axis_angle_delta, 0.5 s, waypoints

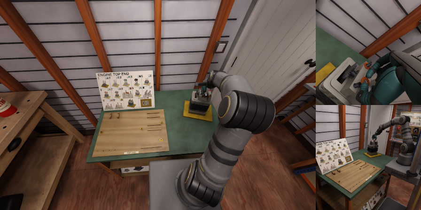R 548 -172 236, 0 0 -100, 96 -30 0, 6, tips 15 25 91, 16 50 92, 5 38 54. Base. Camera 17 153 746, 65 -4 -76, -6 -100 0

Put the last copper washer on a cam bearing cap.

position: 0.0 0.2 -0.5; rotation: -0.69 -0.55 0.47 0.1; gripper: 0.0; thumb: 0.1 0.3 -0.2; index: 0.1 -0.4 -0.2; middle: 0.0 0.0 0.0
base: 0.0 0.0 0.0
